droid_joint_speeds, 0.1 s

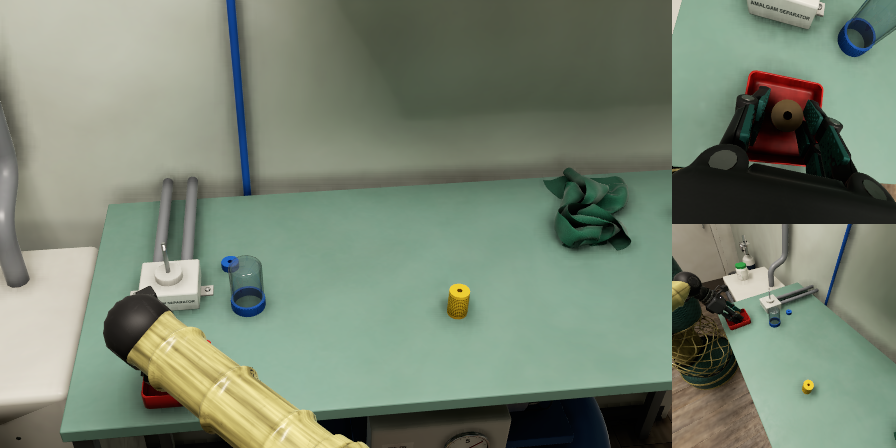R joints 113 62 81 142 -99 -68 -127, 555 -139 941, 45 27 -85, 52 -86 0, 46. Torso joints 484. Camera -5 -762 1824, 68 41 -61, 52 -86 0

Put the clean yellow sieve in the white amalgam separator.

[0.23, -0.02, 0.09, -0.10, 0.34, -0.09, -0.12, 0.59, -0.001]
